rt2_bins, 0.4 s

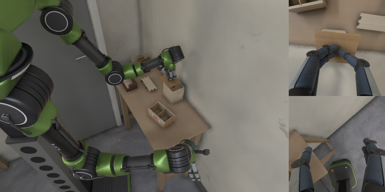R 591 -216 173, 42 0 -91, -23 -97 -11, 126, tips 0 -75 146, 12 74 147, -12 74 147. L 585 349 175, 8 2 -100, -35 94 0, 3, tips 0 11 145, 12 -8 146, -12 -10 147. Base. Camera 360 -572 1005, 4 68 -73, 99 -10 -4

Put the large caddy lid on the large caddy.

0 128 128 128 128 128 128 0 128 128 128 128 128 128 128 128 128 141 127 119 127 134 131 255 128 128 128 128 128 128 128 128 128 128 128 128
